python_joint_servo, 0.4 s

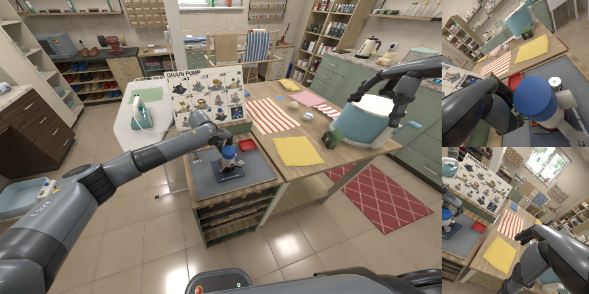R joints -10 79 51 125 88 -96 25, 421 -436 418, 0 0 -100, 100 0 0, 96, tips 17 -13 122, 29 106 123, 6 107 125, -13 40 67. L joints 61 28 -63 86 59 -55 11, 616 -78 106, 0 1 -100, -57 82 1, 16, tips 18 -31 123, 25 -64 125, 6 -63 124, -14 -43 57. Torso joints 702. Base. Head -6 46. Camera 130 -9 619, 70 -8 -71, -11 -99 0
right.servo_j([-0.183, 1.384, 0.899, 2.187, 1.539, -1.684, 0.434])
right.gripper.move(0.096)
right.move_thumb(0.017, -0.013, 0.122)
right.move_index(0.029, 0.106, 0.123)
right.move_middle(0.006, 0.107, 0.125)
right.move_ring(-0.013, 0.040, 0.067)
left.servo_j([1.058, 0.495, -1.098, 1.509, 1.036, -0.956, 0.199])
left.gripper.move(0.016)
left.move_thumb(0.018, -0.031, 0.123)
left.move_index(0.025, -0.064, 0.125)
left.move_middle(0.006, -0.063, 0.124)
left.move_ring(-0.014, -0.043, 0.057)
torso.move(0.702)
base.move(0.000, 0.000, 0.000)
head.move(-0.111, 0.794)

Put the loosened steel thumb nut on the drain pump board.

left.servo_j([1.066, 0.498, -1.092, 1.515, 1.044, -0.969, 0.200])
left.gripper.move(0.001)
left.move_thumb(0.019, -0.039, 0.121)
left.move_index(0.025, -0.059, 0.123)
left.move_middle(0.006, -0.059, 0.122)
left.move_ring(-0.013, -0.043, 0.056)
head.move(-0.113, 0.794)
